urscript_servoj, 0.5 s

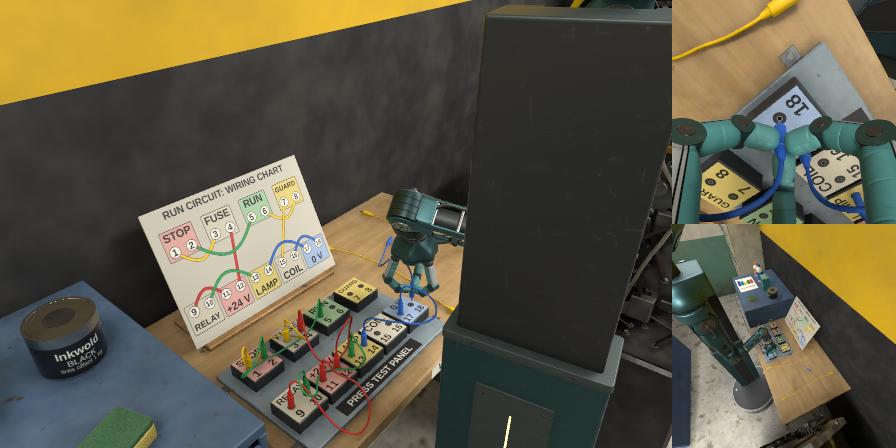R joints -103 -4 105 -40 -100 -95, 83 279 77, -2 -1 -100, -98 -19 2, 7, tips 0 -13 136, 8 5 133, -11 6 135. Torso joints 822. Base. Camera -763 -89 757, 73 48 -48, 53 -85 -4
servoj([-1.8025, -0.0694, 1.8319, -0.6939, -1.7518, -1.6621])
rq_move(242)
set_thumb([0.000, -0.013, 0.136])
set_index([0.008, 0.005, 0.133])
set_middle([-0.011, 0.006, 0.135])
set_torso([0.822])
set_base([0.000, 0.000, 0.0000])

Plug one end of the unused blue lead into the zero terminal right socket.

servoj([-1.7603, -0.0424, 1.7744, -0.6425, -1.7320, -1.6887])
rq_move(255)
set_thumb([0.000, -0.002, 0.126])
set_index([-0.003, -0.002, 0.124])
set_middle([0.003, -0.004, 0.122])
